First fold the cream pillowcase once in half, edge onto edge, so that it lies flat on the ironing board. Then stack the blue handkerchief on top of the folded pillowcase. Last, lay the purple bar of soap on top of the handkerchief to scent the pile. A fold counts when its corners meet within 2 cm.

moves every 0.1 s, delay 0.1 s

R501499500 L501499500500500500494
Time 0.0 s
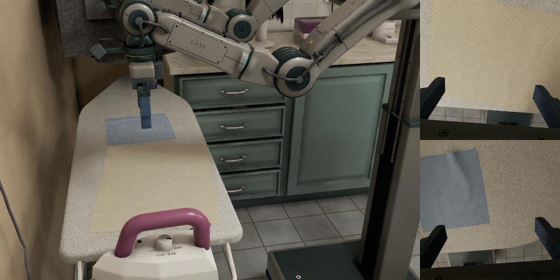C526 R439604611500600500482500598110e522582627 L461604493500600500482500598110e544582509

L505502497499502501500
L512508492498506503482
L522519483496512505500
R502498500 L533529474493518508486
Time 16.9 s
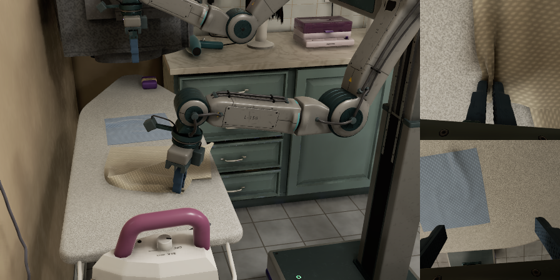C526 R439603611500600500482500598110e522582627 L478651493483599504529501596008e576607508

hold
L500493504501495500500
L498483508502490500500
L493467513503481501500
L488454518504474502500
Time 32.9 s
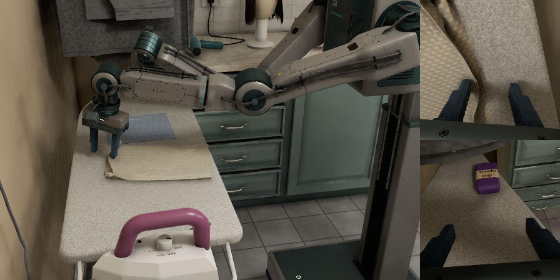C526 R447627639490564576599500513088e529636615 L426648535484598509406482529047e526602528

L502497518505506503500
L502497518505503502500
L502498518506502502500
L502497518506501502500
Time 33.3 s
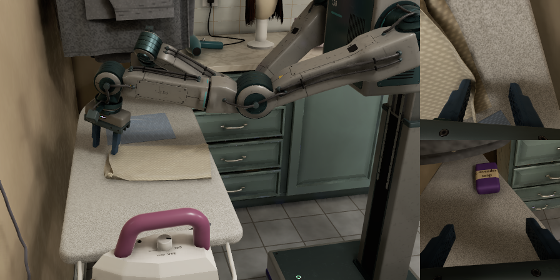C526 R446627639490564576599500513088e529636615 L426648540482597515409478534047e527604530

L501497518506500502500
L499496517506499503500
L495496516505497505500
L492496513505496507500
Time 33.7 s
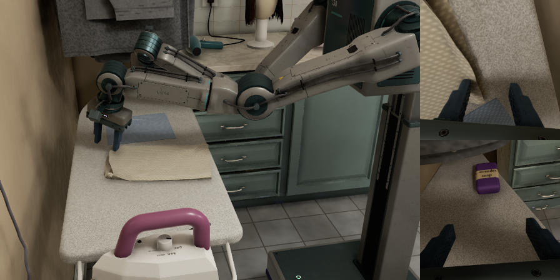C526 R446627639490564576599500513088e529636615 L426647546480596521409474533047e527606532

L493496509
hold
hold
hold
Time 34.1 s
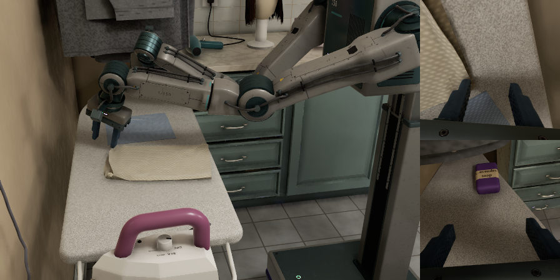C526 R446627639490565576599500513088e529636615 L423647549474593524410467529047e528607533

hold
hold
hold
L501500500
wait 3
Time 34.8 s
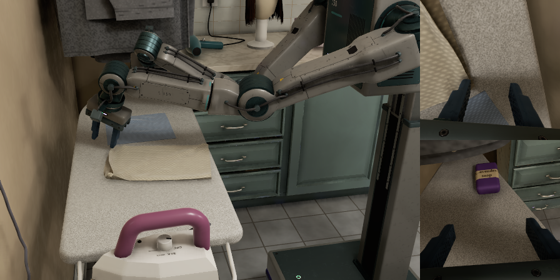C526 R446627639490564576599500513088e529636615 L423647549473593524410467529047e528607533

hold
L506489500499507501500
L511480500498515502500
L518478500497527503500
L525481501497536504500
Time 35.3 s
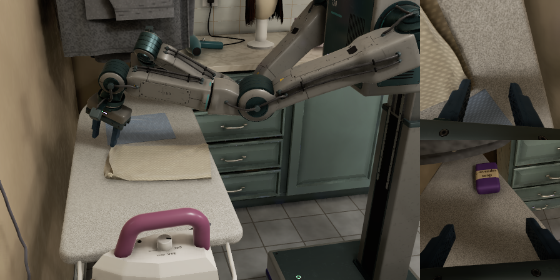C526 R446627639490565576599500513088e529636615 L424645549474593525412467534047e528608533

L529488501497543505500
L531493501498547506500
L532496501499548508500
L533496501500548509500
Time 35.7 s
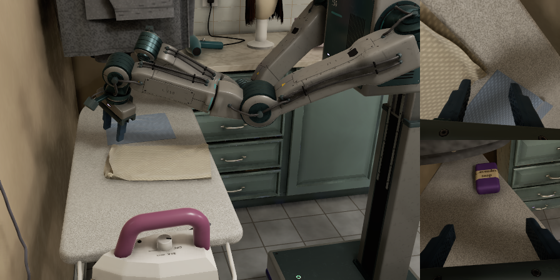C526 R447627639490565576599500513088e529636615 L432641550481593531434464567047e530612532

L536497501500547512500
L540497500501546515500
L546498499502544520500
L551499498502542524500
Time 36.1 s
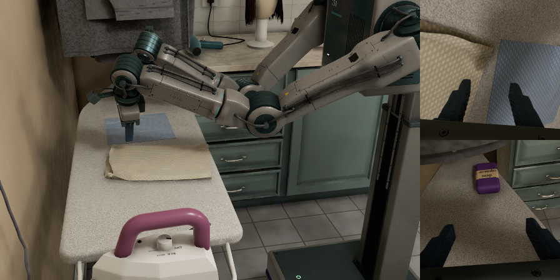C526 R446627639490564576599500513088e529636615 L442640550488591539479459589047e534619532

L557499497502540528500
L560499496501538531500
L562499496500537532500
L562500496499536534500
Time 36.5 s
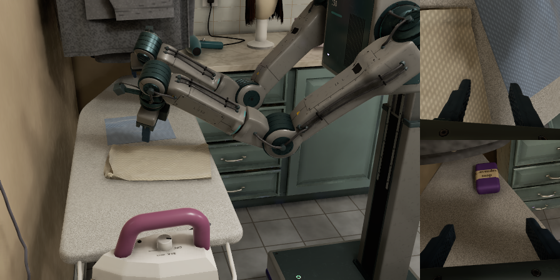C526 R446627639490564576599500513088e529636615 L458640549482586547530459586047e546636533

L562500496498534535500
L561500497498533535500
L555499497497528531500
L545499498497523526500
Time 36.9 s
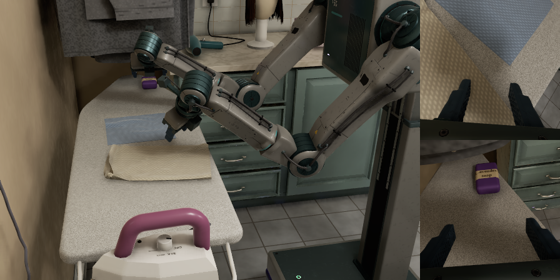C526 R447627639490564576599500513088e529636615 L476640548471578555571479568047e564651533

L530499499498515518500
hold
L507499500
hold
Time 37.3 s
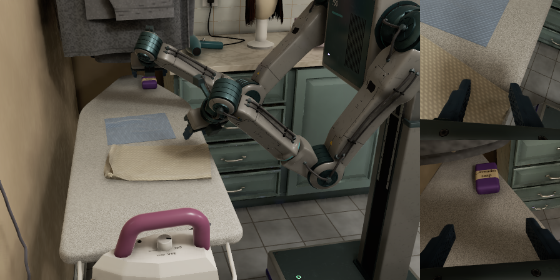C526 R447627639490564576599500513088e529636615 L487640547464572559585499552047e575658532

hold
hold
L495498501499503501500
L488498502498507502503
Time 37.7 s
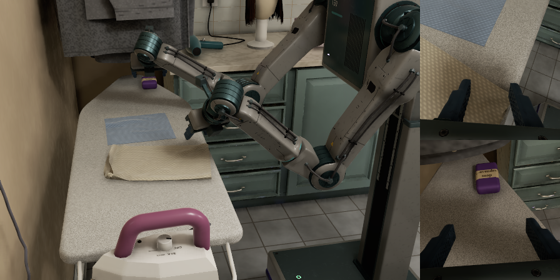C526 R446627639490564576599500513088e529636615 L488640547464572560586500551047e575658531

L478498504498512504500
L472498506497515506500
L472498506498516507500
L476497505498513506500
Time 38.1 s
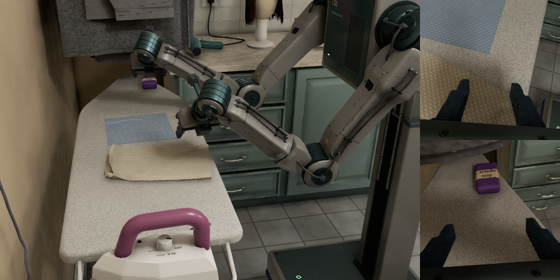C526 R446627639490564576599500513088e529636615 L481640548469572562591505540050e570655530

L485498503499509504500
hold
hold
L500498500
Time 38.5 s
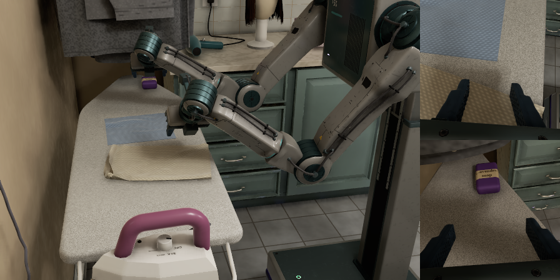C526 R446627639490564576599500513088e529636615 L476640549472571564595509531050e565652529

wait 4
L500499501
hold
hold
L501498500
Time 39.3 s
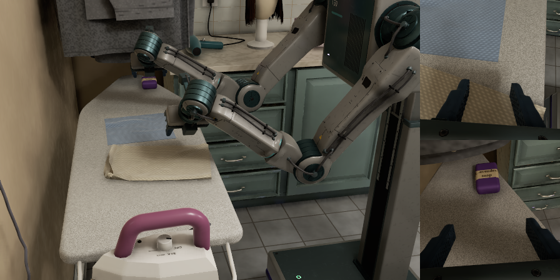C526 R447627639490564576599500513088e529636615 L476640550472571564595509531050e564652529

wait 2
L491499502499500500500
L478500505497501499503
L459500510495501497500
L443501513493502496505
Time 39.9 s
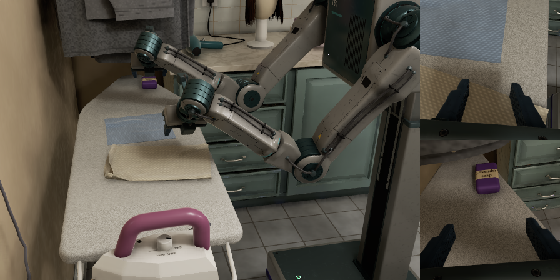C526 R447627639490564576599500513088e529636615 L474640550472572564595509531050e563650529

L429501516492502495500
L422501518491503494506
L425501518489503493500
L431501517487503493503
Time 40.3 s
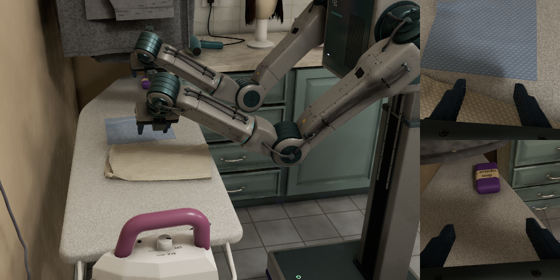C526 R446627639490564576599500513088e529636615 L454641554478578559596506528059e547637531

L442501515487503493500
L453500512487503493500
L469500508490502495500
hold
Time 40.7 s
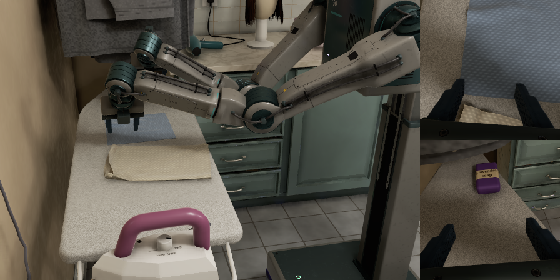C526 R446627639490565576599500513088e529636615 L434642559487586549597501523062e530612532

L495499502
L500498500499500500500
hold
hold
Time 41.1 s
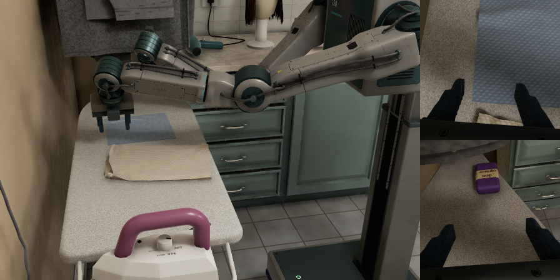C526 R447627639490564576599500513088e529636615 L429642561490589545597500522062e526601532

hold
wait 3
L503498499
hold
hold
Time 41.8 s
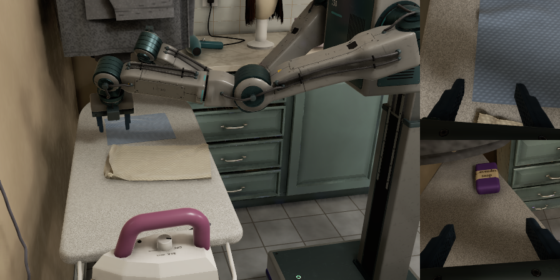C526 R447627639490564576599500513088e529636615 L429642561490589545598500522062e525600532

hold
L502500500500500500478
L502505500
L502512500500499500468
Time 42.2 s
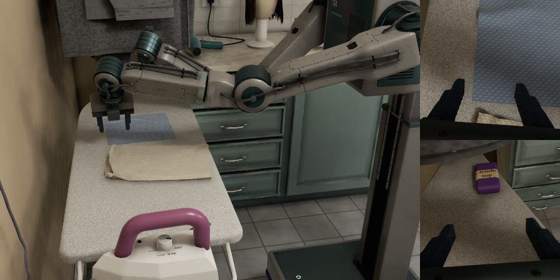C526 R446627639490564576599500513088e529636615 L429642561490589545597500522062e526601532

L502517499
L502520499
L502517499
L502514500
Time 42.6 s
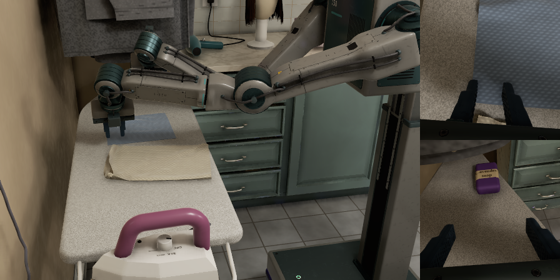C526 R446627639490565576599500513088e529636615 L429647560490589544597499523030e526602532

hold
hold
hold
hold
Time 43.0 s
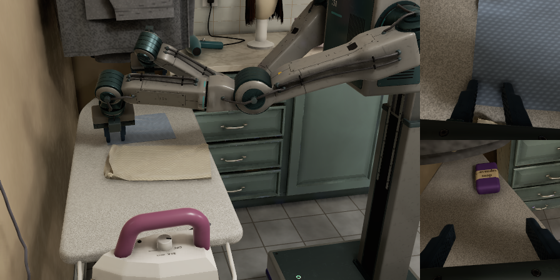C526 R447627639490565576599500513088e529636615 L429650561490589544597500523030e526602532

hold
L502500500
hold
L502501501
L502501501500500500495
L503501501
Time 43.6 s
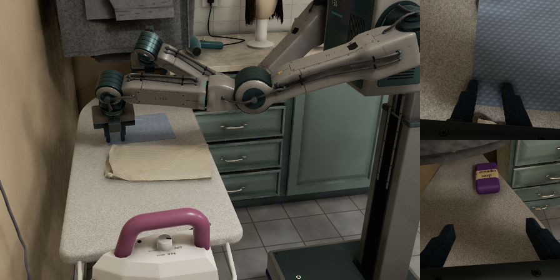C526 R447627639490564576599500513088e529636615 L429650561490589544597500523030e526602532

L504501501500500500490
hold
L505501501500500500494
L505502501
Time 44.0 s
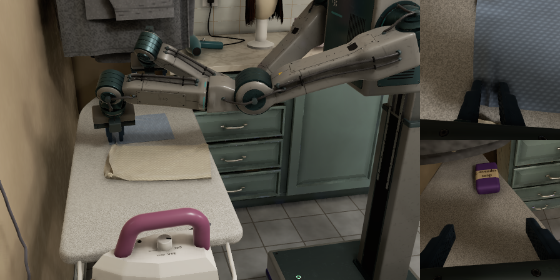C526 R447627639490564576599500513088e529636615 L429650561489589544597500523015e526602532

L505502501500500500496
L506502501
L506502501500500499497
hold
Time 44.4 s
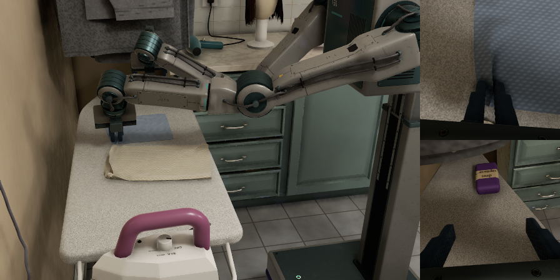C526 R447627639490564576599500513088e529636615 L430650561489589544597500523006e527604532

L505502501500500499495
L505502501
L505502501
L506501501
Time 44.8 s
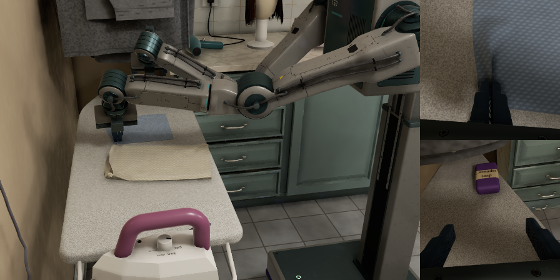C526 R447627639490564576599500513088e529636615 L431650561489589544597500523002e527606533

hold
hold
hold
hold
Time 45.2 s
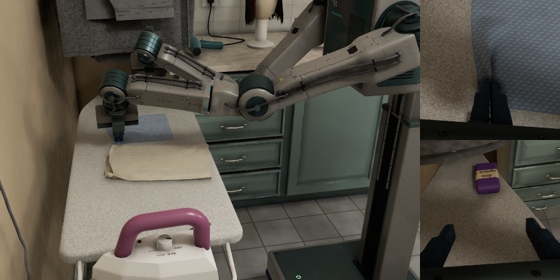C526 R447627639490564576599500513088e529636615 L431650561489589544597500523002e528607533

L503492498
L504482494499498499500
L506473482499494499500
L509469469498489499500
L515473458498486499500
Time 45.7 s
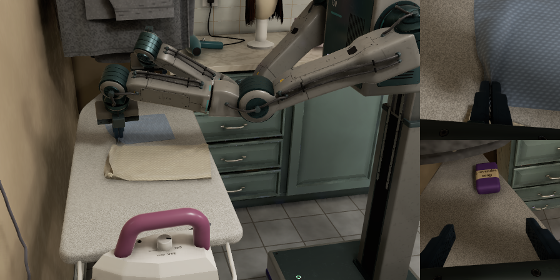C526 R446627639490565576599500513088e529636615 L432646559489589543596499527002e528608533

L521480452498484499500
L528487451498483499500
L532493451498483499500
L537497454499483499500
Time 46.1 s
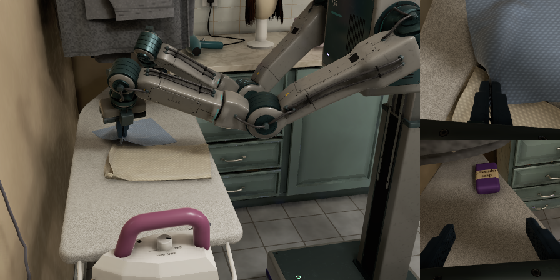C526 R446627639490564576599500513088e529636615 L438640544482590539591499542002e533617528

L540500456499484499500
L542502458499485500500
L543503459499485500500
L543505459500485500500
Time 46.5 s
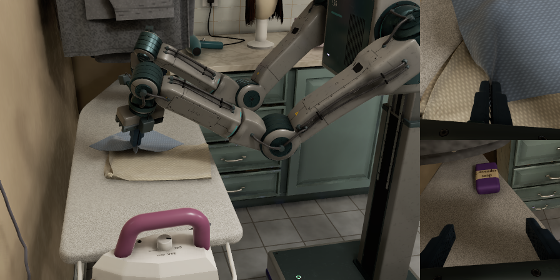C526 R447627639490564576599500513088e529636615 L450640531476591534582500557002e541630523

L541507458500485500500
L535510456500487500500
L527513453500490500500
L517516452500493500500
